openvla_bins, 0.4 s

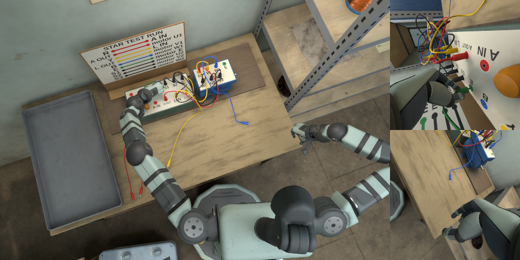R 443 40 1324, 18 49 85, -55 -67 50, 17, tips 13 18 105, 13 60 106, 5 36 62, -8 34 55. L -180 -208 1413, -17 -51 85, -97 25 -5, 1, tips 14 -31 104, 13 -50 106, 6 -38 53, -9 -36 47. Base. Camera 2268, 0 -24 -97

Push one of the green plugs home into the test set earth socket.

128 128 128 128 128 128 54 128 128 128 128 128 128 128 128 128 128 128 128 130 127 127 128 128 128 0 128 128 128 128 128 128 128 128 128 128 128 128 128 128 128
